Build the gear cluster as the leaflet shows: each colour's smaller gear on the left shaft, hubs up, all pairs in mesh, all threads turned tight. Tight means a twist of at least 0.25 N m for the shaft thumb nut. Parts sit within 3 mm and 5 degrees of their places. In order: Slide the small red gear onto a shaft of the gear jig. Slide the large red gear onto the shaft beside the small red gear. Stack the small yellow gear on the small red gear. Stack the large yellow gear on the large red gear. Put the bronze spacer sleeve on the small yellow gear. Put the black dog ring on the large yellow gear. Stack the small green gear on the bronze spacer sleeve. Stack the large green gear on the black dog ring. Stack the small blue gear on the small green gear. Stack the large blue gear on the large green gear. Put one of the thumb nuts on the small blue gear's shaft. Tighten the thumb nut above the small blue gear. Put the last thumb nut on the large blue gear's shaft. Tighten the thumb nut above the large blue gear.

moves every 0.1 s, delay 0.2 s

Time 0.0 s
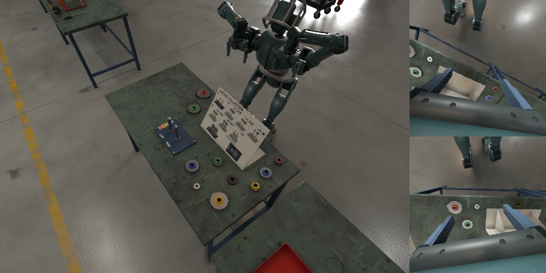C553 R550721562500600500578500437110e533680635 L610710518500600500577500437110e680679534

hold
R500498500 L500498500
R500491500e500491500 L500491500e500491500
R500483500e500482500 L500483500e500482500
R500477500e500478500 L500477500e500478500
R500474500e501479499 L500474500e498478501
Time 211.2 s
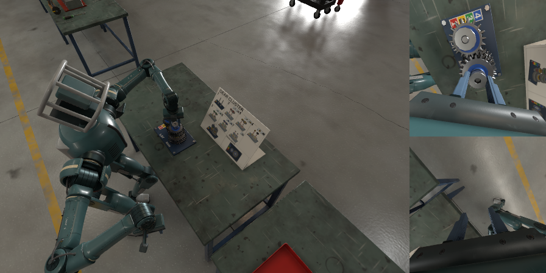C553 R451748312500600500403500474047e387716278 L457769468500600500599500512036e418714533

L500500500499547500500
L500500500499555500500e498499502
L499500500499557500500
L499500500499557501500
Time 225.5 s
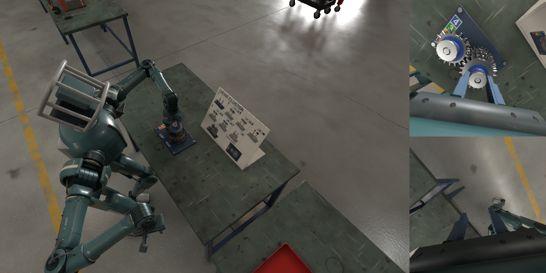C553 R451748312500600500403500474047e387716278 L457769468501600500587500451036e418715533

L499500500499557501500
L499500500500557501500
L499500500500557501500e501499499
L499500500499557501500
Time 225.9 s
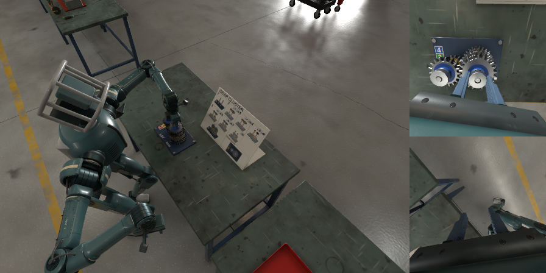C553 R451748312500600500403500474047e387716278 L457769468501600500531500405036e418715533

L499500500500557501500
L499500500500557501500
L499500500500557501500e500498500
L499500500500556501500
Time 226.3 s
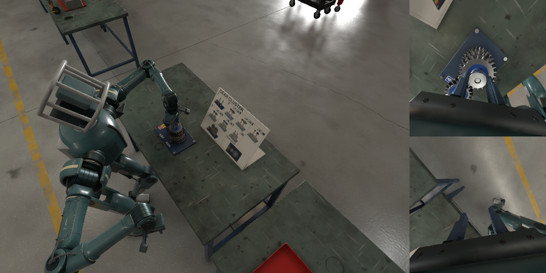C553 R451748312500600500403500474047e387716278 L457770468501600500446501416036e418716533

L499500500500556502500
L499500500500557502500
L499500500500557501500
L499500500500557501500e500498500
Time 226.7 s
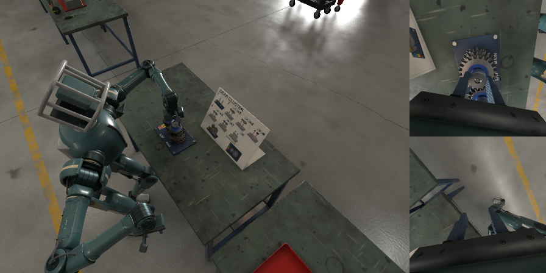C553 R451748312500600500403500474047e387716278 L457770468501600500400501498036e418717533

L499500500500557502500
L499500500500557502500
L499500500500557502500
L499500500500557502500
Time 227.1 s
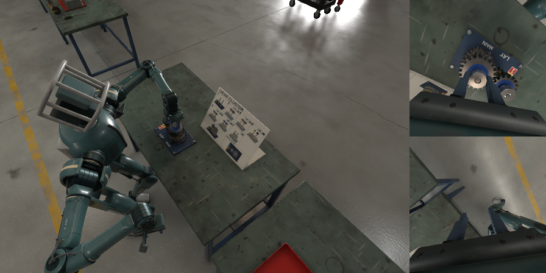C553 R451748312500600500403500474047e387716278 L457770468501600500426501567036e418716533

L499500500500557501500e501499499
L499500500500558501500
L499500500500557501500
L499500500500557501500
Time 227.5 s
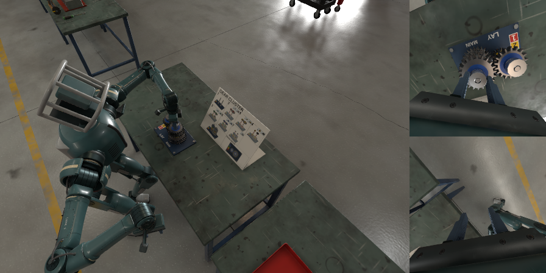C553 R451748312500600500403500474047e387716278 L457770468501600500515500599036e418717533

L499500500500551501500
L499500500500531501500
hold
hold
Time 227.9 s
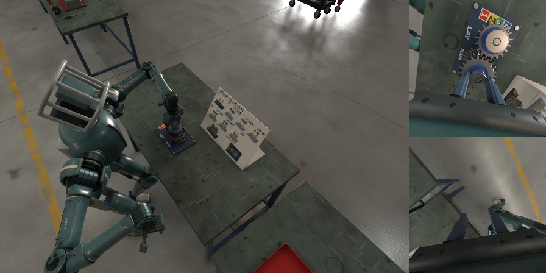C553 R451748312500600500403500474047e387716278 L457770468501600500574500568036e418718533

L499500500500500501511
hold
hold
hold
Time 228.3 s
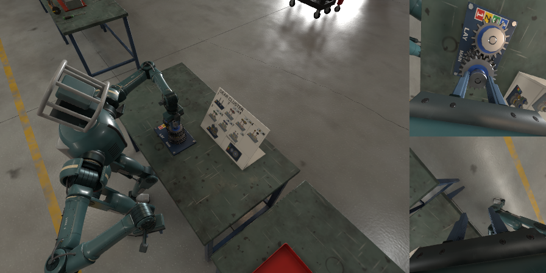C553 R451748312500600500403500474047e387716278 L457770468500600500576500565042e418718533

hold
L501500500501485500500e502495498
L501500500501462500500
L500500500500448499500
L500500500500444500500
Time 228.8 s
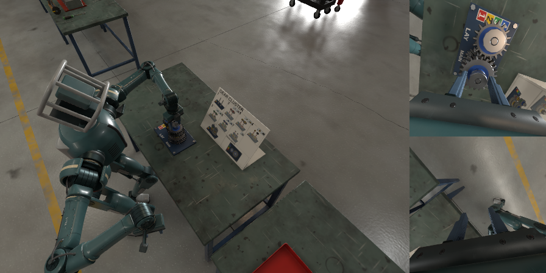C553 R451748312500600500403500474047e387716278 L457770468500600500570500572047e418718533

L500500500500444500500
L500500500501444500500e500497500
L500500500501444500500
L500499500500445500500
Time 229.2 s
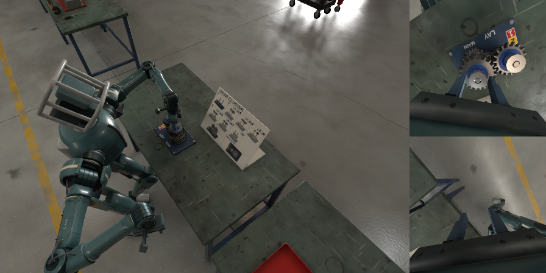C553 R451748312500600500403500474047e387716278 L457770468500600500495500600047e418718533

L500500500500444499500
L500500500501444500500e500496500
L500500500501444500500
L500500500500444500500
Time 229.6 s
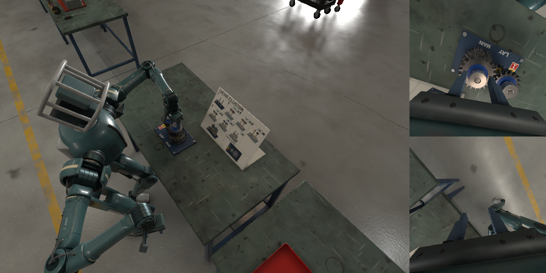C553 R451748312500600500403500474047e387716278 L457770468500600500421500562047e418717533

L500500500500444500500
L500500500501444500500
L500500500501444500500e500497500
L500500500501444499500
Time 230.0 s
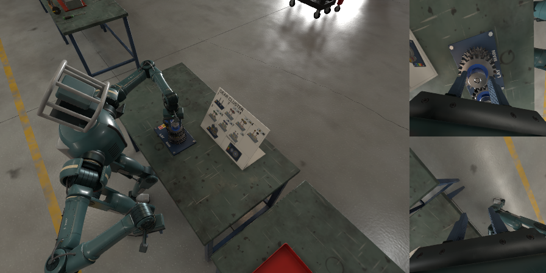C553 R451748312500600500403500474047e387716278 L457770468500600500402500481047e418717533

L500500500501444499500
L500500500500444500500
L500500500500445500500e500497499
L500500500501444500500
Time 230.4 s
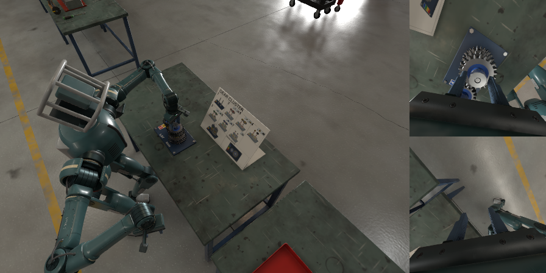C553 R451748312500600500403500474047e387716278 L457770468500600500451500413047e418716533

L500499500501444500500
L500500500501445499500
L500501500500459499500
L500500500500481500500
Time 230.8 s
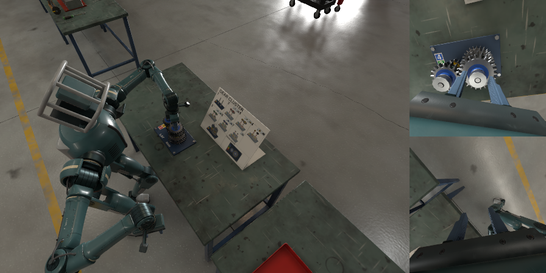C553 R451748312500600500403500474047e387716278 L457770468500600500533500406047e418715533

hold
hold
L500500500500501500460
L500500500500500500460
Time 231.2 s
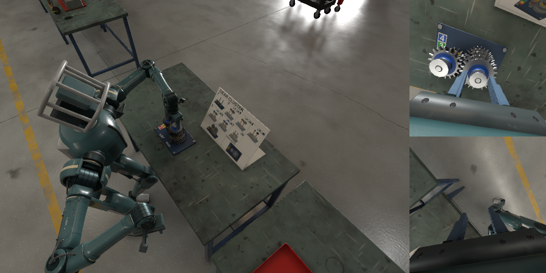C553 R451748312500600500403500474047e387716278 L457770468500600500566500425047e418716533

L500500500500500500460
L500500500500500500462
hold
L499500500500515500500
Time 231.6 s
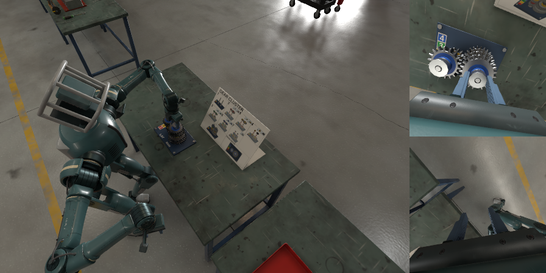C553 R451748312500600500403500474047e387716278 L457770468500600500565500424036e418716533

L499500500500538500500e500498500
L499500500499552500500
L499500500499556501500
L499500500499557501500
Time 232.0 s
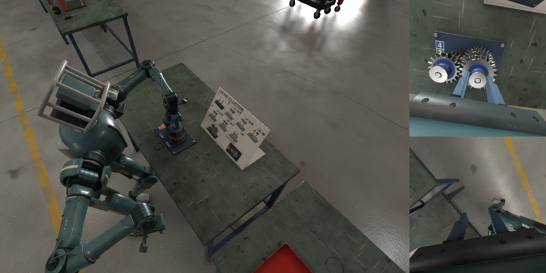C553 R451748312500600500403500474047e387716278 L457770468500600500543500410036e418715533

L499500500499556501500e499499501
L499500500499556501500
L499500500499556501500
L499500500499557501500
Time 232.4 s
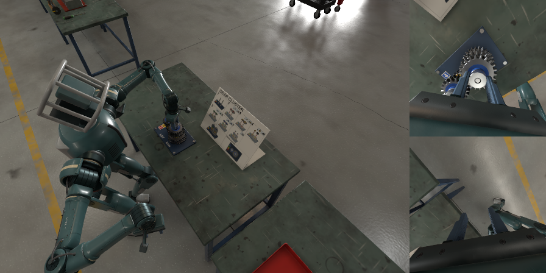C553 R451748312500600500403500474047e387716278 L457770468501600501451501413036e418716533

L499500500499556501500
L499500500499556502500e500500500
L499500500499556502500
L499500500499546502500
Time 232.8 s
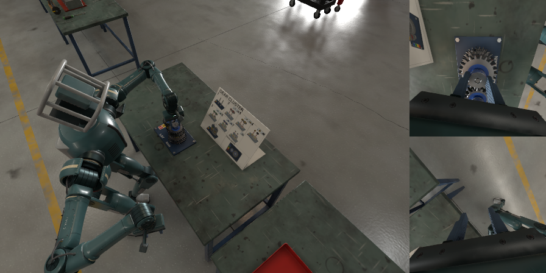C553 R451748312500600500403500474047e387716278 L457770468501600500404501471036e418717533

L499500500500530502500
L499500500500521501500
L499500500500519501500
L499500500500519501500e500497500
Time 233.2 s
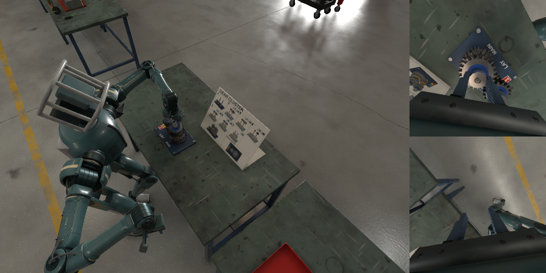C553 R451748312500600500403500474047e387716278 L457770468501600500407501537036e418717533

L499500500500519501500
L499500500500528501500
L499500500500543501500
L499500500500553502500
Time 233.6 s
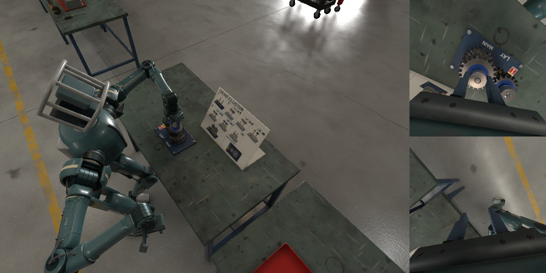C553 R451748312500600500403500474047e387716278 L457770468501600500422501562036e418717533

L499500500500556501500
L499500500500556501500e501499499
L499500500500556501500
L499500500500556501500
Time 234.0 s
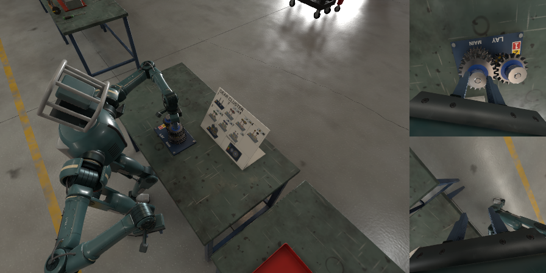C553 R451748312500600500403500474047e387716278 L457770468501600499485501599036e418718533

L499500500500556501500
L499500500500541501500e501499499
L499500500500518501500
hold
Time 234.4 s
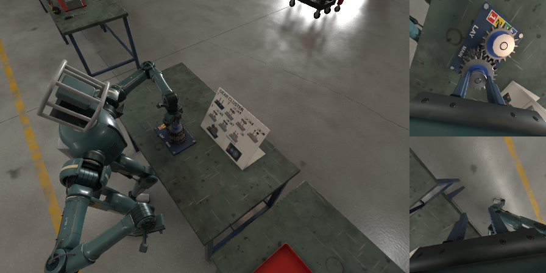C553 R451748312500600500403500474047e387716278 L457770468501600500565500576036e418718533

hold
L499500500500499501511
hold
hold
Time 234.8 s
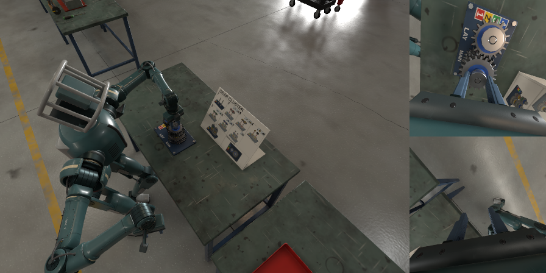C553 R451748312500600500403500474047e387716278 L457770468501600500576500565036e418718533

hold
L501500500500495500500
L500500500501474500500
L500500500501454500500
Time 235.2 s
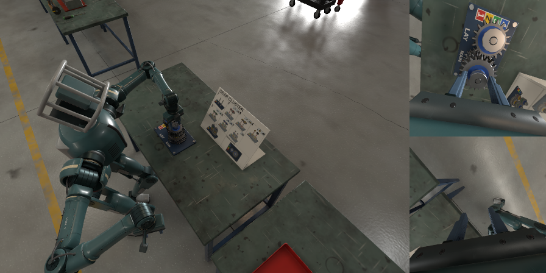C553 R451748312500600500403500474047e387716278 L457770468500600500576500565047e418718533

L500500500500446500500e500496499
L500500500500444499500
L500500500501443499500
L500500500500444500500
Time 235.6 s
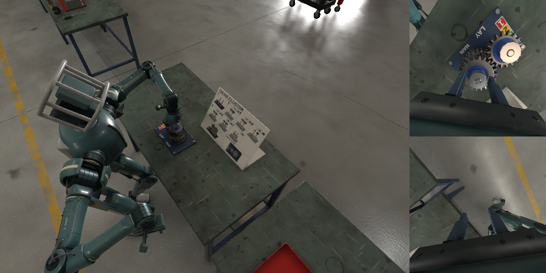C553 R451748312500600500403500474047e387716278 L457770468500600500527500596047e418717533

L501500500500444500500
L500500500501444500500
L500500500501444500500e501497499
L500500500500444500500
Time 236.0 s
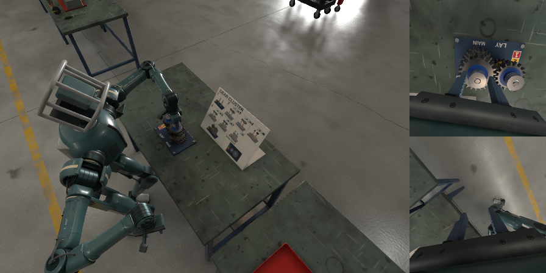C553 R451748312500600500403500474047e387716278 L457770468500600500445500583047e418717533

L500499500500444499500
L500500500500445500500
L500500500500445500500e500496499
L500500500501444500500
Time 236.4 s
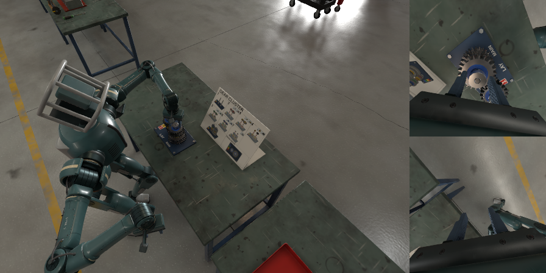C553 R451748312500600500403500474047e387716278 L457770468500600500401500512047e418717533

L500500500501443500500
L500500500500445500500
L500500500500444500500
L500500500501445500500
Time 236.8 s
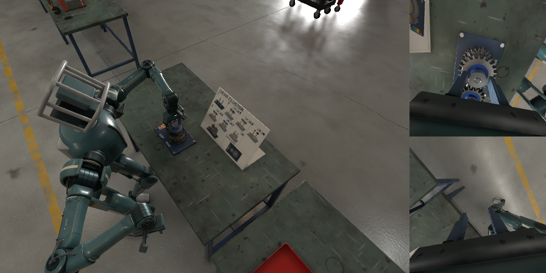C553 R451748312500600500403500474047e387716278 L457770468500600500426500433047e418716533

L500500500501445500500e500496500
L500500500501444500500
L500500500501444500500
L500500500501449500500
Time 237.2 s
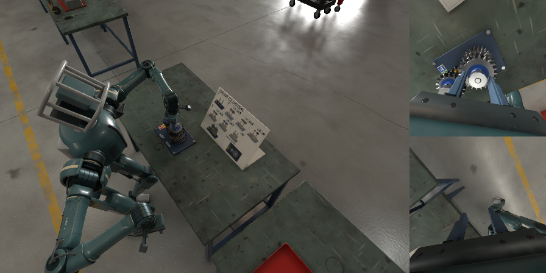C553 R451748312500600500403500474047e387716278 L457770468500600500501500400047e418716533

L500500500500470500500
hold
L500500500500499500500
hold
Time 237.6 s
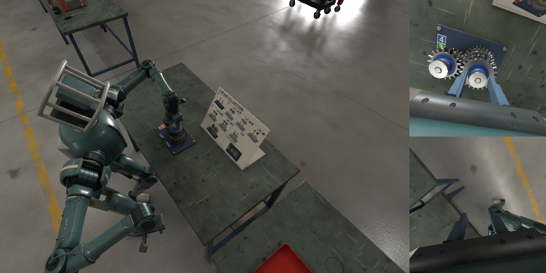C553 R451748312500600500403500474047e387716278 L457770468500600500565500424047e418716533

L500500500500500500460
L500500500500500500460
L500500500500500500460
hold
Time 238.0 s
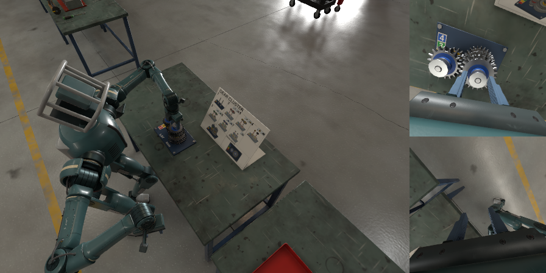C553 R451748312500600500403500474047e387716278 L457770468500600500565500424041e418716533

L500500500500506500500
L500500500500526500500
L500500500500545500500e501498499
L500500500500553500500
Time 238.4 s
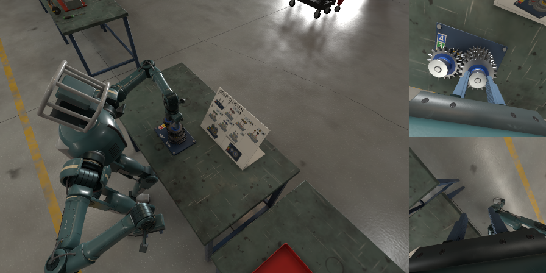C553 R451748312500600500403500474047e387716278 L457770468500600500563500422036e418716533

L500500500499555500500
L500500500499555500500
L500500500499555500500e500499499
L500500500499555501500
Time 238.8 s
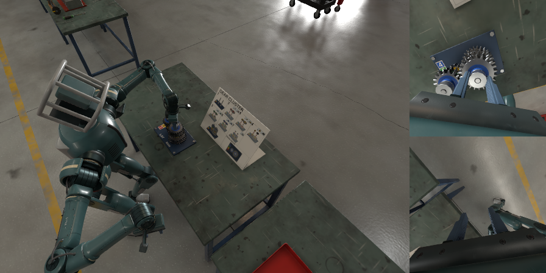C553 R451748312500600500403500474047e387716278 L457770468500600500492500400036e418716533

L500500500499555501500
L500500500499555501500
L500500500499555501500
L499500500499556501500e500499499
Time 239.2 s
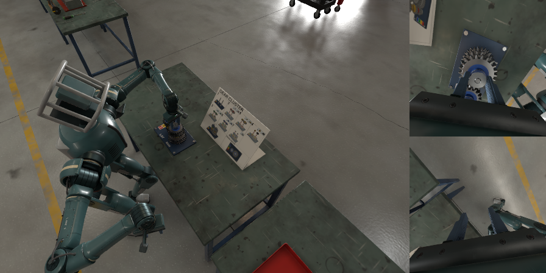C553 R451748312500600500403500474047e387716278 L457770468501600501420501440036e418716533

L499500500499555502500
L499500500499554502500
L499500500499555502500
L499500500500556502500e502499498
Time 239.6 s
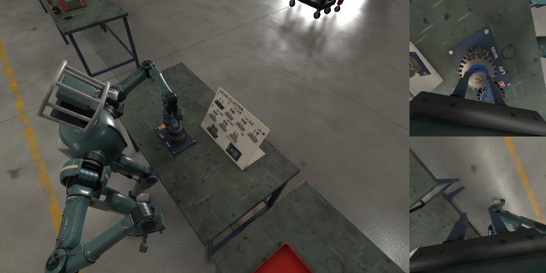C553 R451748312500600500403500474047e387716278 L457770468501600500404501529036e418717533

L499500500500555502500
L499500500500554501500
L499500500500555501500
L499500500500555501500e502499498
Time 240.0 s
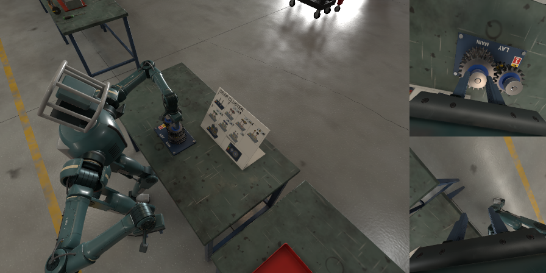C553 R451748312500600500403500474047e387716278 L457770468501600499458501591036e418717533

L499500500500552501500
L499500500500541501500
L499500500500529501500
L499500500500515501500
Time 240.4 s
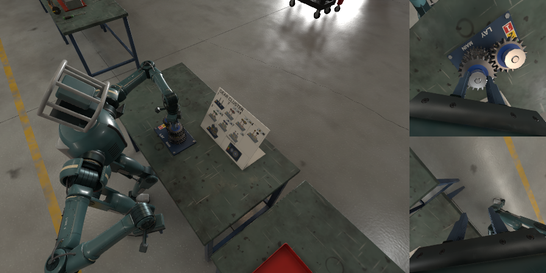C553 R451748312500600500403500474047e387716278 L457770468501600499535500594036e418718533

hold
hold
L499500500500502500511
hold
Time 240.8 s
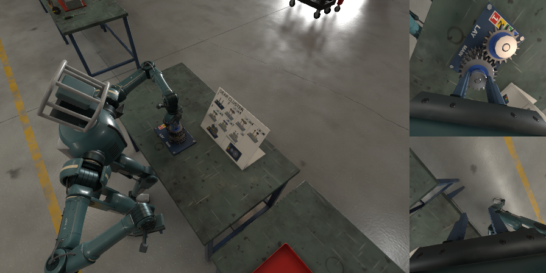C553 R451748312500600500403500474047e387716278 L457770468500600500552500586036e418718533

hold
hold
L500498500500500500523
L500492500500499500500
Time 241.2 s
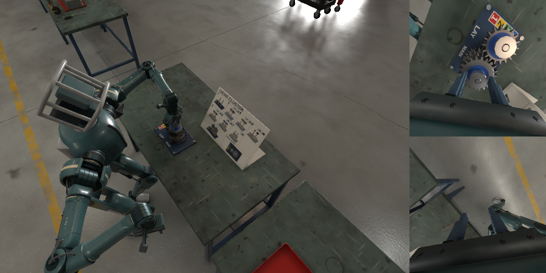C553 R451748312500600500403500474047e387716278 L457770468500600500553500585047e418718533

L498483501500497500500
L493471502500492500500
L486462504500488500500e492482503
L477460508500485500500
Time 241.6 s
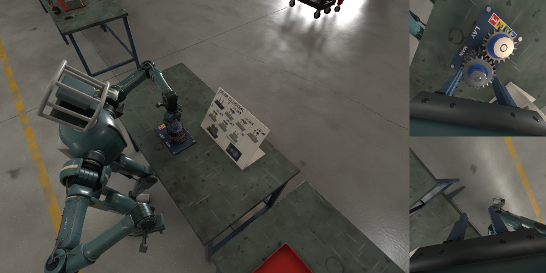C553 R451748312500600500403500474047e387716278 L456767469500600500551500586070e418717533

L468463510500484501500
L461469512500483501500
L458477514500483500500
L460486515500484500500
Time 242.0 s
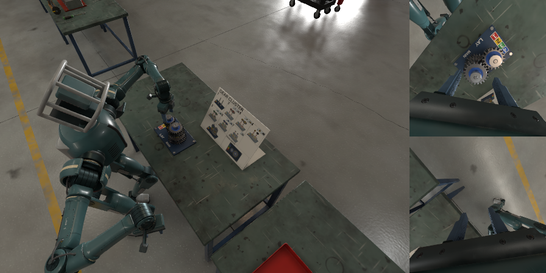C553 R451748312500600500403500474047e387716278 L446750472500600500532500595070e411710537

L465493514500487501500
L474498508500492501500
L482500503
L492501500500499501500
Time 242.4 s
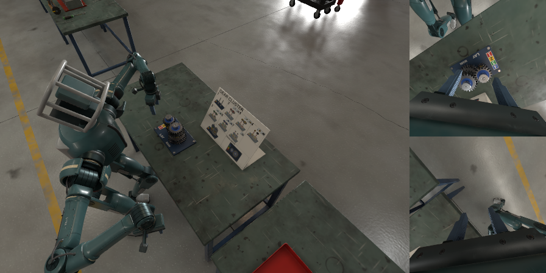C553 R451748312500600500403500474047e387716278 L429743478501600500509500600070e397710543

L498501500
hold
L500500500
hold
